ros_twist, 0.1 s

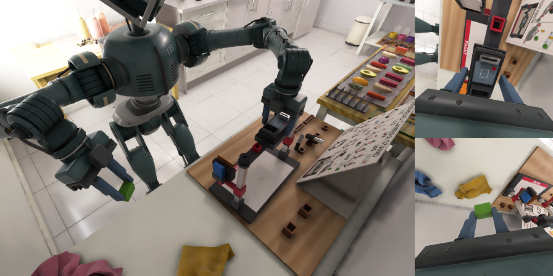R 477 -333 1114, 40 29 -87, -58 81 0, 34. L 562 129 1070, 1 0 -100, 100 8 1, 71. Base. Camera 803 -380 1544, -52 47 -71, 67 74 0

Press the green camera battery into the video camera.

right_twist: {linear: {x: 0.000, y: 0.000, z: 0.000}, angular: {x: 0.00, y: 0.00, z: 0.00}}
right_gripper: {position: 0.026}
left_twist: {linear: {x: 0.003, y: 0.005, z: 0.128}, angular: {x: 0.00, y: 0.00, z: 0.00}}
left_gripper: {position: 0.071}
cmd_vel: {linear: {x: 0.000, y: 0.000}, angular: {z: 0.00}}
